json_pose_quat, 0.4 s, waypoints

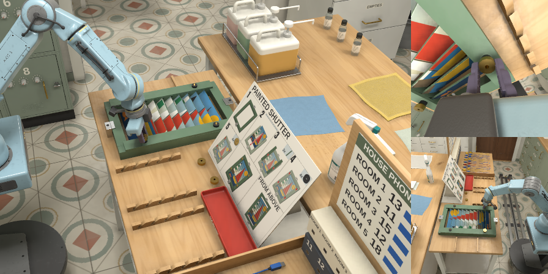R 575 -136 907, 17 -9 -98, -47 -88 0, 25. Base. Camera 329 -1312 1968, 28 69 -67, 93 -36 2
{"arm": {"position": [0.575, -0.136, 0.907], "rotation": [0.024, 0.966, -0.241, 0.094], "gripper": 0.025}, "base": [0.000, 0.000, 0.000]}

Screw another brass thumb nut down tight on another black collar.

{"arm": {"position": [0.578, -0.137, 0.907], "rotation": [0.034, 0.934, -0.343, 0.095], "gripper": 0.000}, "base": [0.000, 0.000, 0.001]}
